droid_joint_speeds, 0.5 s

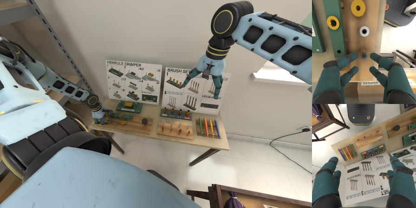R joints 109 2 -92 65 108 -97 -26, 487 46 368, 0 0 -100, 0 100 0, 112, tips 19 -66 131, 19 66 131, -19 66 131, -19 -66 131. L joints -17 116 -46 111 104 -23 25, 248 511 49, 0 0 -100, -93 -36 0, 26, tips 19 21 131, 19 -22 130, -19 -21 131, -19 21 130. Torso joints 767. Base. Camera 119 42 661, 54 32 -78, 51 -86 0

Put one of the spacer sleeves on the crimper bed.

[0.00, 0.00, 0.00, 0.00, 0.00, 0.00, 0.00, 0.00, 0.000, 0.000, 0.000, 0.000, 0.000, 0.000, 0.000, 0.000, 0.000, 0.000, 0.000, 0.000, -0.02, -0.03, 0.02, -0.02, -0.02, -0.01, 0.01, 0.75, 0.000, 0.004, 0.002, 0.000, -0.003, 0.002, 0.000, -0.004, 0.002, 0.000, 0.005, 0.002, 0.000, 0.000, 0.000, 0.000]
